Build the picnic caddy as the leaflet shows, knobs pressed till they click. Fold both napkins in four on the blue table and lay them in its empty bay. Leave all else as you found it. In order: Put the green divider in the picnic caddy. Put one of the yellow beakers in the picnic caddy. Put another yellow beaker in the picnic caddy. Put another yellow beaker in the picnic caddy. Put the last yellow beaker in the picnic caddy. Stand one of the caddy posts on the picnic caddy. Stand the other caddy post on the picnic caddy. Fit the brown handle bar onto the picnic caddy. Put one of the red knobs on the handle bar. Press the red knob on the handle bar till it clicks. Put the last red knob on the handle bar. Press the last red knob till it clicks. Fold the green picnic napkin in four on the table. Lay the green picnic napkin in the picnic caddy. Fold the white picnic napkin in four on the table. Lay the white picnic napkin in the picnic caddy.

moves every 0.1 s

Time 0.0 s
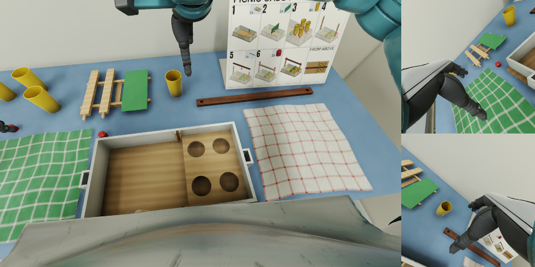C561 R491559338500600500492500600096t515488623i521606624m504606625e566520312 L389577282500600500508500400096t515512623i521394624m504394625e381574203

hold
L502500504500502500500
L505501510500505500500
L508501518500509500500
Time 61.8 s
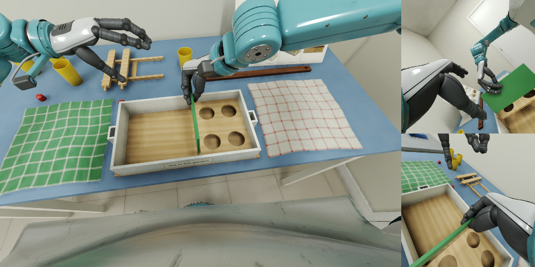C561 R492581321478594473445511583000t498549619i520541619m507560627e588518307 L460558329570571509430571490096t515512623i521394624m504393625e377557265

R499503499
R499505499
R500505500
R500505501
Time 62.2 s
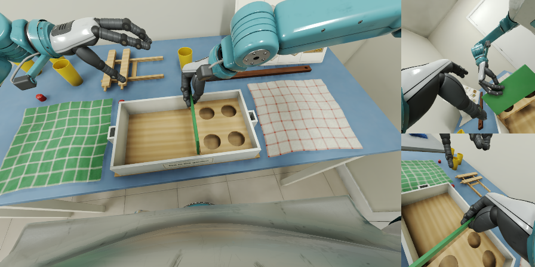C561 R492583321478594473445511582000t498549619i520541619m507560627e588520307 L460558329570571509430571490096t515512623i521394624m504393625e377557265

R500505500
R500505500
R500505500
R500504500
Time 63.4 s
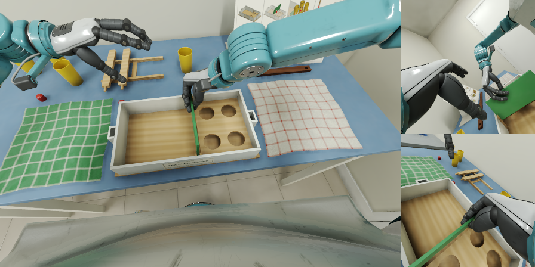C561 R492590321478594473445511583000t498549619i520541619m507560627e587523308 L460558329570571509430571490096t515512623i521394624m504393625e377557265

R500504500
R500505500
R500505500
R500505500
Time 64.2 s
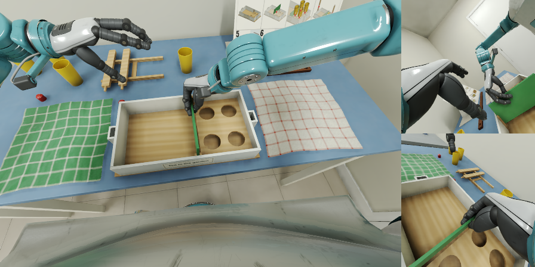C561 R492594321478594473445511583000t498549619i520541619m507560627e587526308 L460558329570571509430571490096t515512623i521394624m504393625e377557265

R500505500
R500505500
R500505500
R500504500
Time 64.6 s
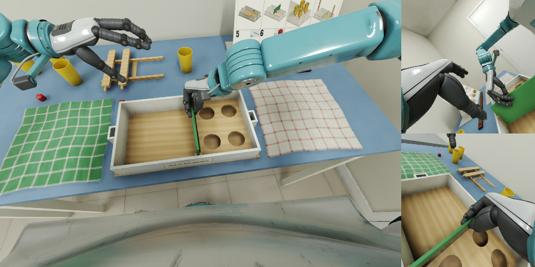C561 R492597321478594473445511583000t498549619i520541619m507560627e587528309 L460558329570571509430571490096t515512623i521394624m504393625e377557265

R500504500
R500505500
R500505500
R500505500
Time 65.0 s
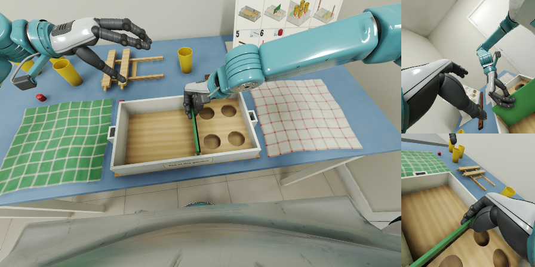C561 R492599321478594473445511583000t498549619i520541619m507560627e586529309 L460558329570571509430571490096t515512623i521394624m504393625e377557265

R500504500
R500503500
hold
hold
Rt519523490i499496498m497484492
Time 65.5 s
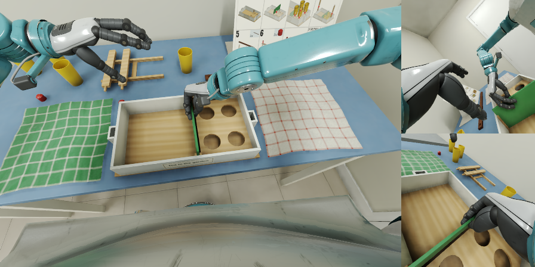C561 R492600321478594473445511583000t498549619i520541619m507560627e586530309 L460558329570571509430571490096t515512623i521394624m504393625e377557265

Rt516509498i500506503m497493496
Rt513481505i501529507m497514499
Rt510462506i502544507m499523499
Rt510457504i501540503m499522498
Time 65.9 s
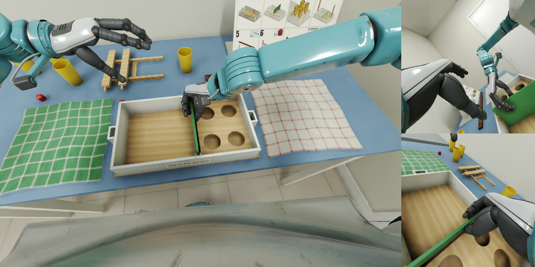C561 R492600321478594473444511582033t505526624i522573627m505576627e586530309 L460558329570571509430571490096t515512623i521394624m504393625e377557265

Rt512461499i499525500m499520498
Rt511480499
Rt507495500m499506500
Rt502504501
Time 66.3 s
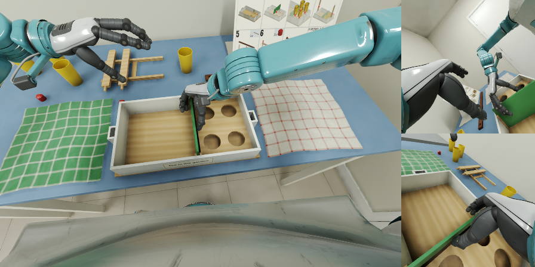C561 R492600321478594473445511583074t516501624i521589626m504591625e586530309 L460558329570571509430571490096t515512623i521394624m504393625e377557265

Rm500499500
R500499500t499500500i500503499m500502500
R500495500
R500490500
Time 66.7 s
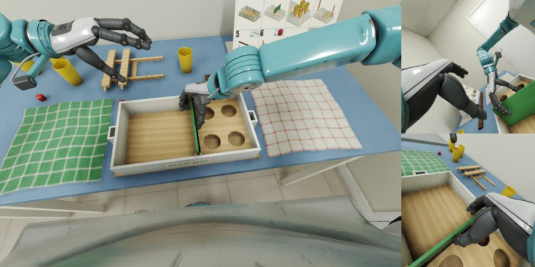C561 R492598321478594473445511583074t515502624i521592625m504592625e586530309 L460558329570571509430571490096t515512623i521394624m504393625e377557265

R500485500i500501500e500487499
R500481500t500499500e502484498
R500480500e500486498
R500480500e501487498
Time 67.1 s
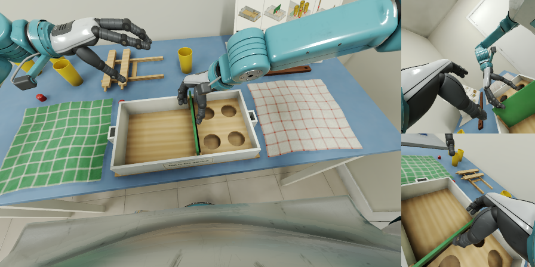C561 R492590321478594473445511583076t515501624i521592625m504592625e587524308 L460558329570571509430571490096t515512623i521394624m504393625e377557265

R500481500e503486497
R500482500e502488497
R500486500
R500491500
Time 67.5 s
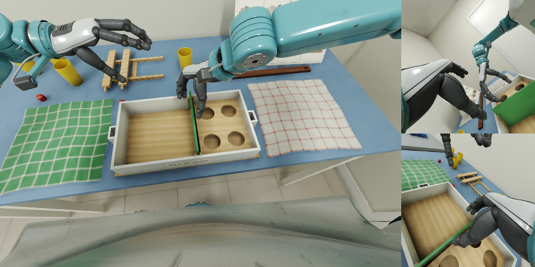C561 R492584321478594473445511583076t515501624i521592625m504592625e587520307 L460558329570571509430571490096t515512623i521394624m504393625e377557265

R500495501
hold
hold
R500499505500503501500t500498500i500502500m500502500 L494501502499496500500t500491502i500503501m500503500
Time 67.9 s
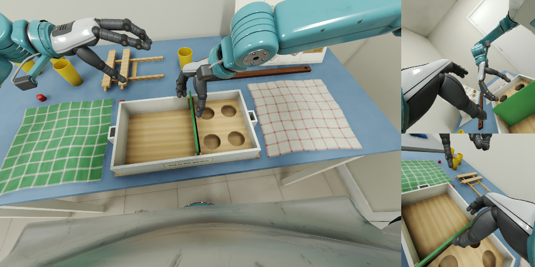C561 R492583321478594473445511583076t515501624i521592625m504592625e588519307 L460558329570571510430571490096t515512623i521394624m504394625e377557265

R500499510500505501500 L487503505497493499500t500489502i500508501m500509500
R499498515501507502500 L481505507494489497500i500511501m500512500
R499498518501508502500 L478506509493486496500i500505500m500505500
R499498520501509503500 L476506509492485496500i500503500m500504500
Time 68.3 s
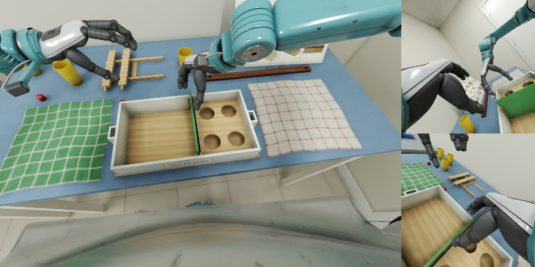C561 R492582328472593476454509588080t515499624i521594625m504594625e588520307 L452560333571569516437572472083t515501625i521404625m504403625e374557258

R499498520501509503500 L476505510492486497500t500496500i500502500m500501500
R499498520501509503500 L476505510492486497500t500500499i500502500m500502500
R499498520501509503500 L476505510493485496500t500495500i500503500m500502500
R499498520501509503500e496500502 L476506509493485496500t500502500i500499500m500501500e494499482
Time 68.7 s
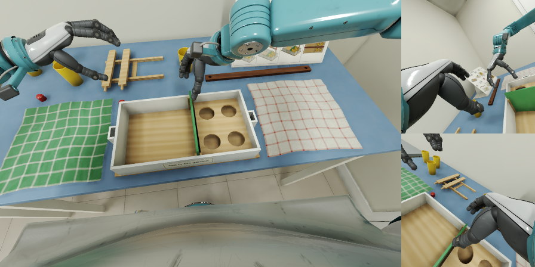C561 R491581337465592482466506594080t515499624i521594625m504594625e587522308 L441562337570567524449571451077t515498624i521407626m504405625e370555251

R499498519501509502500 L476506509492485496500i500499500e496501485
R498498519501509502500 L476506510492485497500
R498498520501509503500 L476505510493485497500t500501500
R499498520501509503500 L476505509493485497500
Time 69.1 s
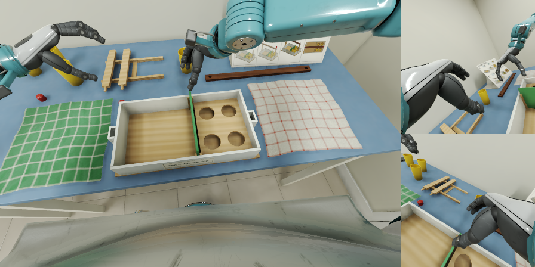C561 R490580346460591488479504598080t515499624i521594625m504594625e585522309 L430565342568567531466566433081t515501625i521406626m504406625e368553245

R499497520501509503500 L477505509492485496500
R499497520501509503500 L477505510492485496500
R499498519501509503500 L476506510493485497500
R499498519501509503500 L476506510493486497500
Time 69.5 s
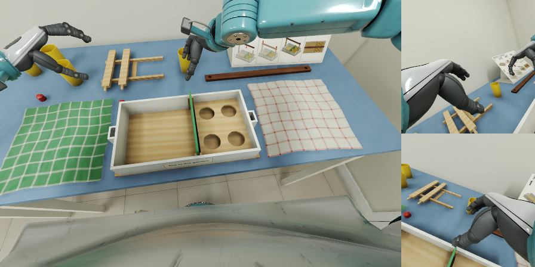C561 R489579354454589495492502600080t515499624i521594625m504594625e583524310 L420567346563567538486559421081t515501625i521406626m504406625e366549241

R499498520501509503500e491501503 L477505510492486496500
R499499520501509502500 L476505510492485497500
R498499519501509502500 L476505509492485497500
R498501519501508503500 L477505509493485497500
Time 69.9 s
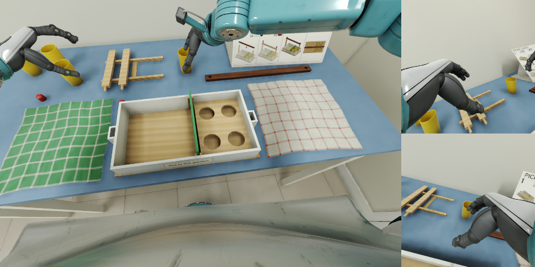C561 R489578363451587502505501600080t515499624i521594625m504594625e579525311 L410569351558569544507549413081t515501625i521406626m504406625e365543240

R498502518501507502500 L479506509493486496500
R499503518500506502500 L479506510493487496500
R498504518501505502500 L479507511493487497500
R498505518501505502500e489504503 L478508513492486497500e501499507
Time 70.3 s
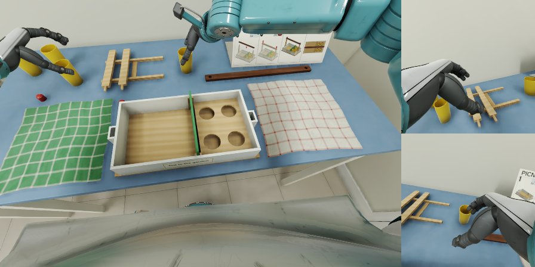C561 R488580371449586507514500599080t515499624i521594625m504594625e575528312 L401572356553571547526539412081t515501625i521406626m504406625e365540242

R498506519501506501500e488503503 L477509514492485496500e503501510
R498506520501506501500e488506502 L476509515493484496500
R498507519500505502500e488506502 L477510515493484496500
R498506519500505502500e487507502 L478509515492485497500
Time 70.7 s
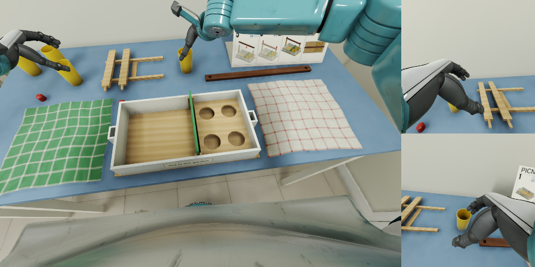C561 R487583380447584511522501598080t515499624i521594625m504594625e570530313 L390576362546573550548527417081t515501625i521406626m504406625e366541246

R498506519501506502500e486508502 L478509516492485497500
R498506520501506502500 L478509515492485497500
R498507520501505501500 L478509515493485497500
R498507519501506501500 L478509515493485496500
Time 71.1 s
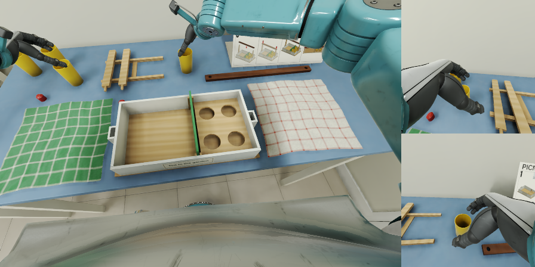C561 R486585389447583517530500595080t515499624i521594625m504594625e563533314 L381581369538577551567515427081t515501625i521406626m504406625e368543253

R498509518501506502500 L478510515492485496500
R498512516501505502500 L478510515492485497500
R498515513 L480511515492485497500
R498518509500501500500 L483515514494487497500
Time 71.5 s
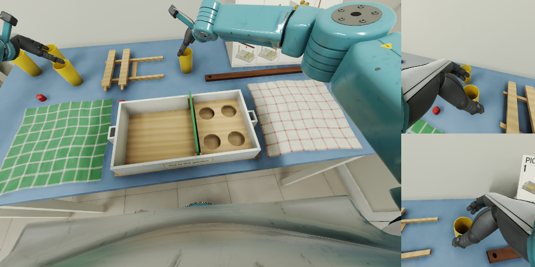C561 R485591395446582520535500593080t515499624i521594625m504594625e556538314 L371585375532581549582503442081t515501625i521406626m504406625e373545263

R499519506500501500500 L486522512495491498500
R499520504 L491527508497495500500
R499519503 L497530505499498500500
R499515502 L500527503
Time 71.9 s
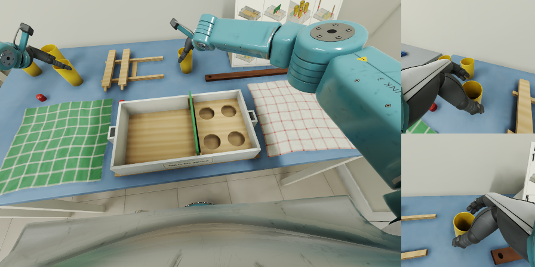C561 R485599397446582520536500593080t515499624i521594625m504594625e552544313 L368597378530582548585499448081t515501625i521406626m504406625e377550269

R500511501 L501521502
R500506501 L501512501
R500503500
hold
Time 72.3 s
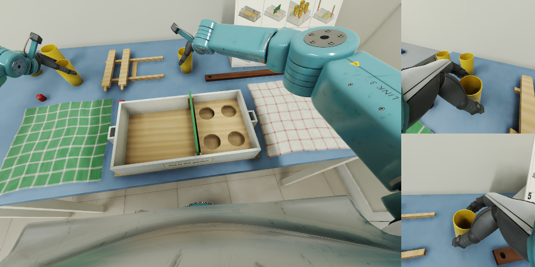C561 R485602397446582521536500593080t515499624i521594625m504594625e551546312 L368602379530582548585500448081t515501625i521406626m504406625e379552270

hold
Rt500501500i500499500m500499500 L500500501
Rt500505500i500494500m500495500 Lt500496500i500504500m500505500
hold
Rt500505500i500494500m500495500 Lt500496500i500504500m500505500
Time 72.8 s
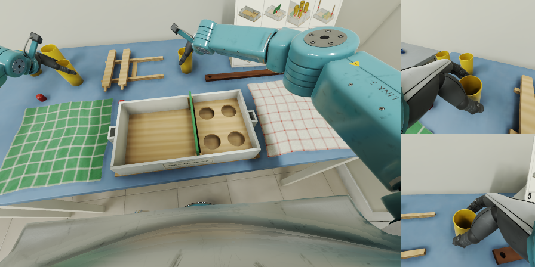C561 R485602397446582521536500593072t515503624i521589625m504590625e551546312 L368602379530582548585500448075t515498625i521409626m504409625e379552270

Rt500505500i500494500m500495500 Lt500496500i500504500m500505500
Rt500505500i500494500m500495500 Lt500496500i500504500m500505500
Rt500505500i500494500m500495500 Lt500496500i500504500m500505500
Rt500505500i500495500m500495500 Lt500496500i500504500m500505500
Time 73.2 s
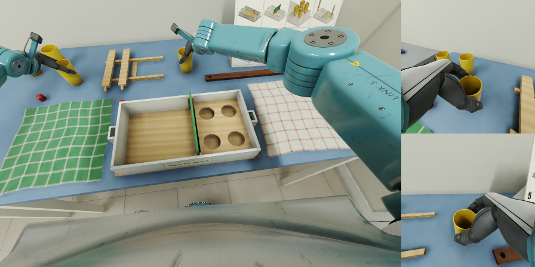C561 R485602397446582521536500593061t515508624i521583625m504585625e551546312 L368602379530582548585500448065t515494625i521413625m504415625e379552270

Rt500504500i500495500m500495500 Lt500496500i500504500m500505500
Rt500504500i500495500m500495500 Lt500496500i500504500m500505500
Rt500504500i500495500m500495500 Lt500496500i500505500m500505500
Rt500499500i500501500m500495500 Lt500496500i500505500m500505500
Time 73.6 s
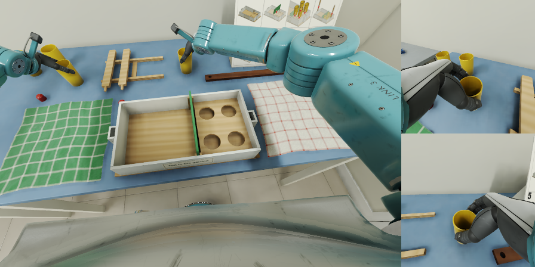C561 R485602397446582521536500593053t515511624i521578625m504579625e551546312 L368602379530582548585500448056t515490625i521418626m504420626e379552270

Ri500501500m500495500 Lt500496500i500505500m500505500
Rt500502500i500499500m501500500 Lt500501500i501505500m500500499
Rt500508500i500495500 Li501505500
Rt500512499i500493499m500499499 Lt500498500i500501500m500502500
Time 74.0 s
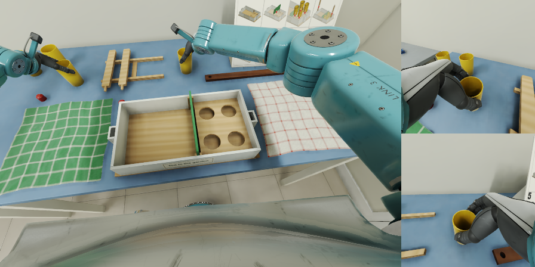C561 R485602397446582521536500593052t515511624i521578625m505578625e551546312 L368602379530582548585500448053t515491625i521423626m504422625e379552270

Lt500493500i500502500m500503500
Ri500493499m500496499 Lt501488499i499504499m500504500
hold
Li500506499m500505499
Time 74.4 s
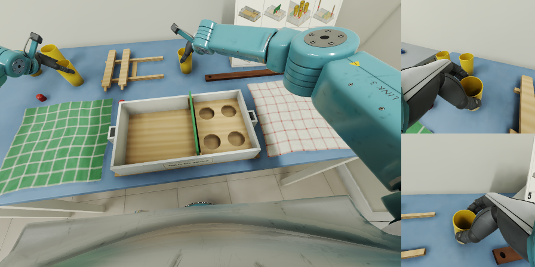C561 R485602397446582521536500593051t515512624i521578625m504578625e551546312 L368602379530582548585500448051t515488625i521423625m504423625e379552270

Rt501510499 Li500507499
hold
Lt500490499
hold
hold
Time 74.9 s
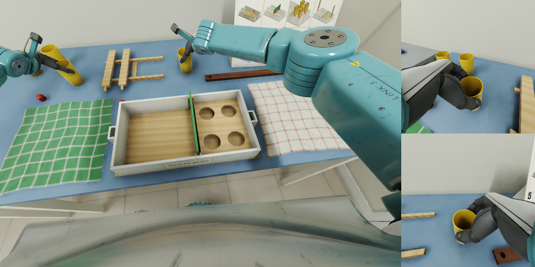C561 R485602397446582521536500593050t515512624i521578625m504578625e551546312 L368602379530582548585500448051t515489624i521423625m504423625e379552270

R500492499e504491502 L501492498e496493498
R500482497e508485503 L503483496
R502473494e513481503 L504474494
R503468491500499500500 L507470493
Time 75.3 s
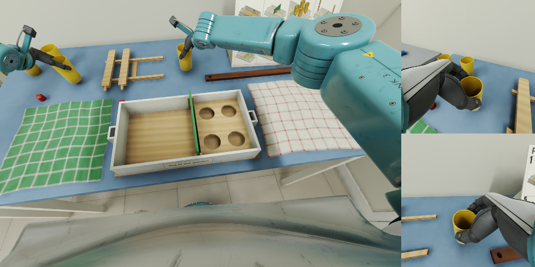C561 R485595396446582521536500593050t515512624i521578625m504578625e554541313 L370595377530582548585500448051t515489624i521423625m504423625e376549268

R506471485500496500500 L511471490500503500500
R510477478500493500500 L516477487500507500500
R515484474500490500500 L520484485500511500500
R517489471499489500500e541488495 L524489484500514500500
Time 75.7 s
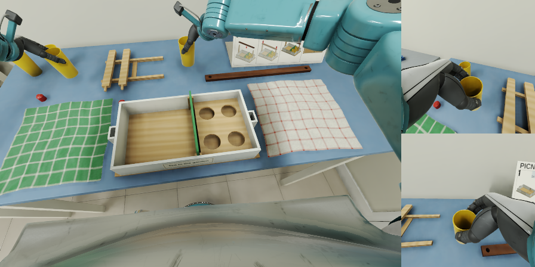C561 R489585387445582516527500596050t515512624i521578625m504578625e568534314 L376585372534582546580500440051t515489624i521423625m504423625e372545262

R517491470499488500500e539489493 L525491483500515500500
R516491470500488500500e537490491 L525492482500514499500
R517492470500488500500e534491490 L526491482500514499500
R517492470499488500500e533492488 L526492482500515500500
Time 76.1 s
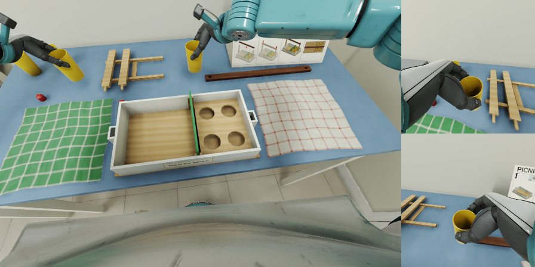C561 R496581374443582507511499599050t515512624i521578625m504578625e584530310 L387581364543582538566500425051t515489624i521423625m504423625e369542255

R517492470499488500500e531492487 L526491483500515500500
R516491471500488500500e529491486 L526492483499514499500
R517492471500488500500 L525491483500514499500
R517493470499488500500t502510499 L526492483500515500500
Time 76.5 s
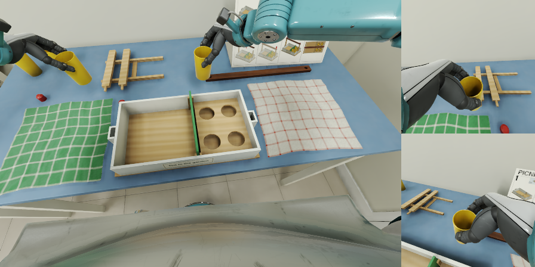C561 R503577360443582497493499600050t515512624i521578625m504578625e597527304 L399578356550582528548500412051t515489624i521423625m504423625e367540251

R516495469499489500500 L526493482500515500500
R515496469500489500500 L527494483500514499500
R515499469500489500500 L528496483500514500500
R515501469499489500500e521496482 L529497482499514500500
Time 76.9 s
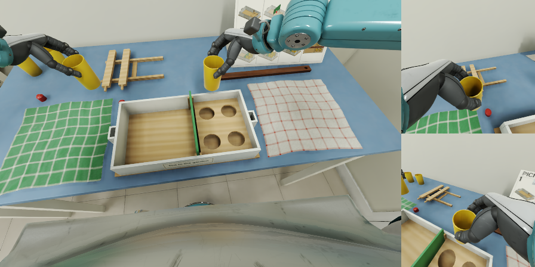C561 R510576346444582487477499597050t516512624i521578625m504577625e608526296 L411575348555582516528501404051t515489624i521423625m504423625e366540248

R515501468499489500500e519496482 L530498482499514500500
R514500468500489500500e519498481 L530497483500514499500
R515501468500489500500 L530497483500514499500
R515501468499489500500 L529497483500514500500
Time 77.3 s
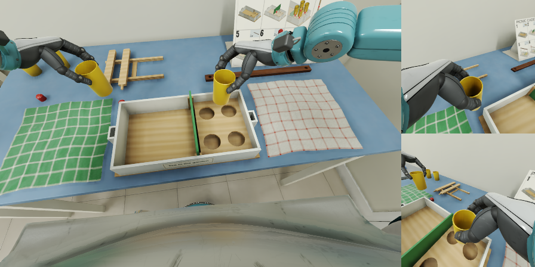C561 R517576332447582478461499592050t516512624i521578625m504577625e616525287 L424574340557582504507500400051t515489624i521423625m504423625e366540248

R514501468499489500500 L530498482500514500500
R514500469500489500500 L530498482500514499500
R514500468500489500500 L530498483500514499500
R514502468500489499500 L530498483500514500500
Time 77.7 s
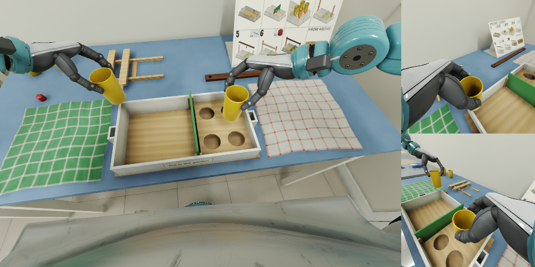C561 R523576318451582470447499585050t516512624i521578625m504577625e624527278 L437573332557582493486501401051t515489624i521423625m504423625e367540250

R513508471499490499500 L530498482499514500500
R512515475499491500500 L529498483499514500500e504501512
R507522485 L528498484500513500500e504500512
R503527494500498500500 L525498485500512500500e504502511
